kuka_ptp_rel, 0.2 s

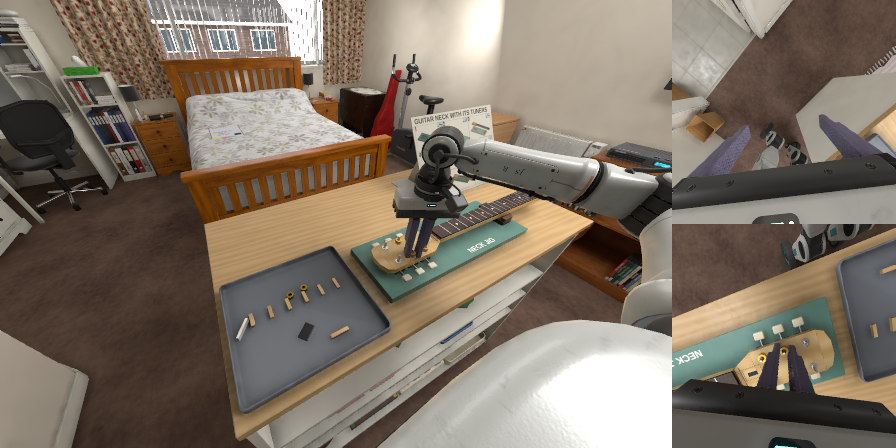R joints 67 82 -64 110 -92 94 -119, 384 -425 63, 0 0 -100, 54 84 0, 15. L joints 121 59 -104 100 -72 100 -92, 439 322 202, 0 0 -100, 74 -68 0, 128. Torso joints 371. Base. Camera 142 -46 472, 66 -42 -62, -54 -84 0

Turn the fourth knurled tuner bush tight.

R: PTP_REL {A1 -0.53, A2 -0.06, A3 0.59, A4 0.01, A5 -0.09, A6 0.12, A7 20.46}
R: GRIP(0.0)
